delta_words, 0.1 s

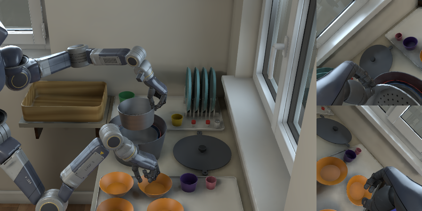R -38 1015 1198, -1 100 0, 97 1 26, 18, tips 15 31 125, 23 63 126, 7 63 126, -10 41 66, -21 39 60. L -7 962 1597, -17 98 0, -98 -17 1, 0, tips 14 -41 123, 23 -51 125, 6 -52 124, -10 -42 56, -22 -42 51. Base. Camera 1206, 0 51 86, 100 -1 0

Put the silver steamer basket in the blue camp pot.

R right 0 tipaway 0t500500500i500500500m500500500r500500499l500500500 L right 0 tipaway 0 open 1t509455469i494525485m498522486r500500500l500500500 B500500500
